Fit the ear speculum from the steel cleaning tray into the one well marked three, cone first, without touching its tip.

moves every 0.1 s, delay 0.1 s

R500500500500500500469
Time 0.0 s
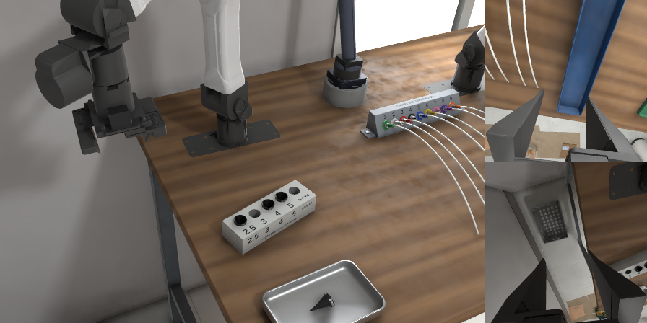C539 R449631423499600500594500535075 L666635442500600499593501536075

R508501495501497500500
R520501487502492501500
R536503476504485502500
R550505467506479504500
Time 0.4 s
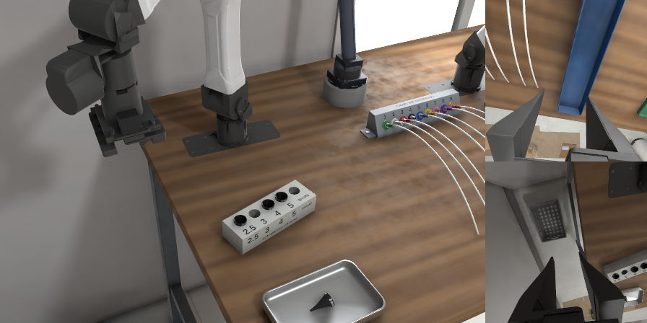C539 R454632420499600502591500542044 L666635442500600499593501536075

R558507461507474505500
R561507458507471506500
R562506457507469507500
R562505458507468509500
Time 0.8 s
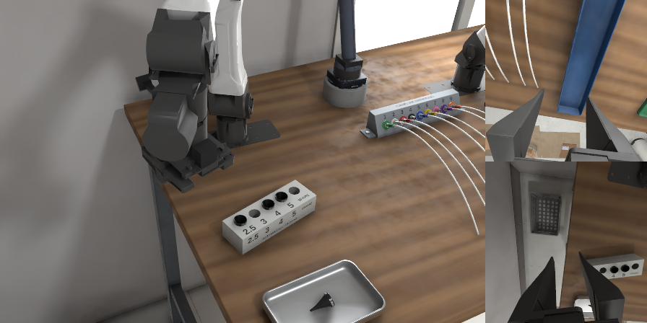C539 R475634405491599508571501570044 L666635442500600499593501536075

R562505459506467510500
R562506458505465510500
R561507458504464511500
R561508457504463512500
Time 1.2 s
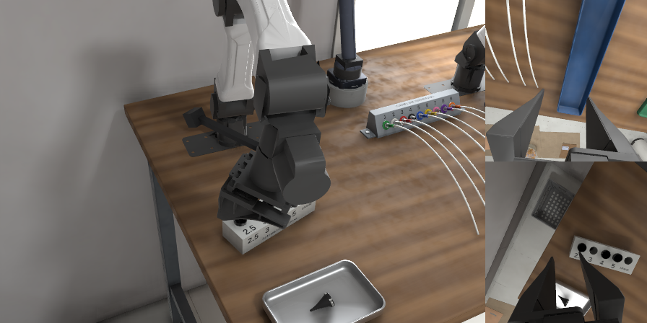C539 R499636388476597507535502594044 L666635442500600499593501536075

R559510458502462512500
R557512459501462512500
R551512463499465512500
R543512467498469510500
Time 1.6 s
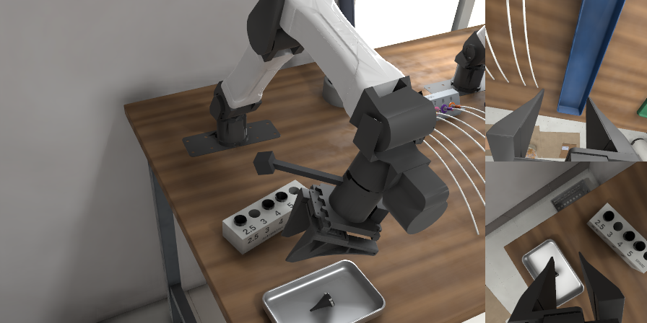C539 R520640372461592493488502599044 L666635442500600499593501536075

R533511474498476508500
R524511481499484505500
R516510488499491503500
R509508494
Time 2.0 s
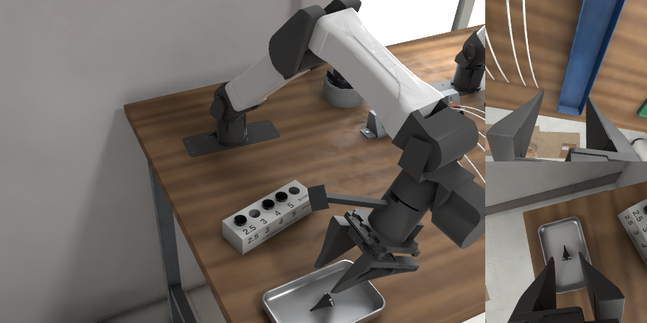C539 R532644363457588480461502592044 L666635442500600499593501536075

hold
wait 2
R501501499
R501502500
R501508501499499500500
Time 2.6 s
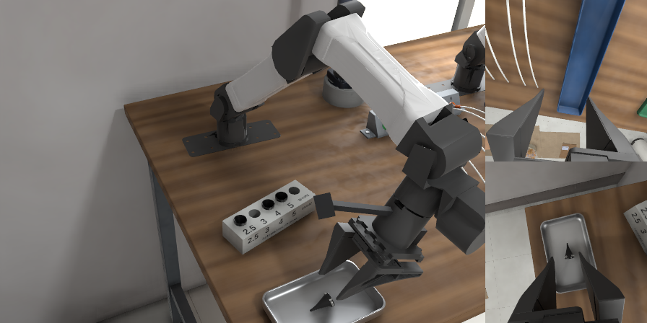C539 R534646363457588479459502591044 L666635442500600499593501536075

R502516502499499499500
R503519502
R503519501
R502516501
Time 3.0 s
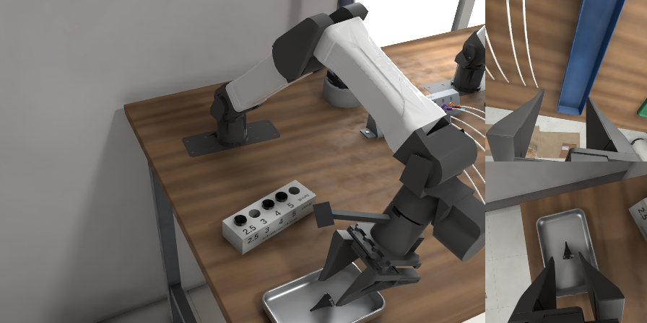C539 R534651364458588478459503591044 L666635442500600499593501536075

R500514501
R500509501
R500506501
hold
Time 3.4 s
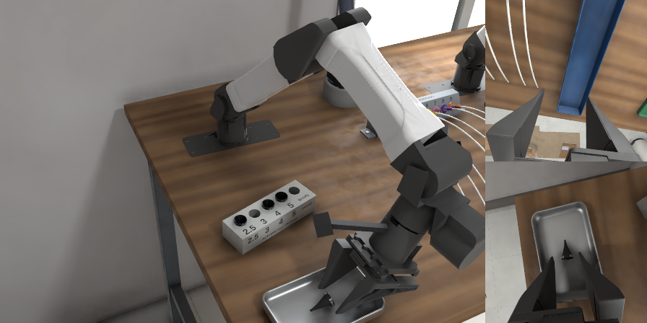C539 R534656364458588478458503591044 L666635442500600499593501536075

hold
hold
R501502500500500499476
hold
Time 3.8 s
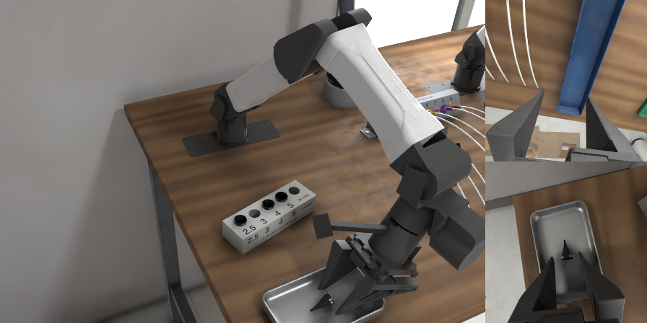C539 R534656364458588478458503591044 L666635442500600499593501536075

hold
R500501500500500500497
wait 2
R498488505502501496496
R494475511504503491508
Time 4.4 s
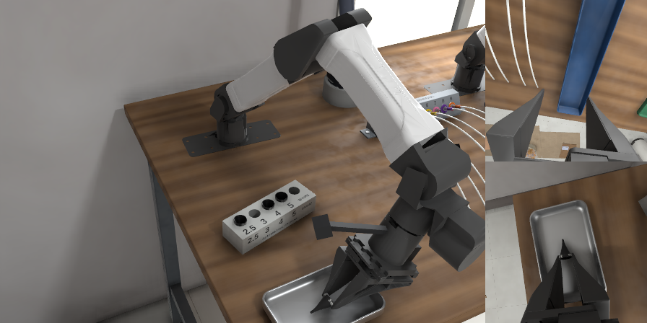C539 R534656364459588478458503591021 L666635442500600499593501536075

R486466523508505481500
R477466534512508473500
R471471542514509467500
R469478546513509465500
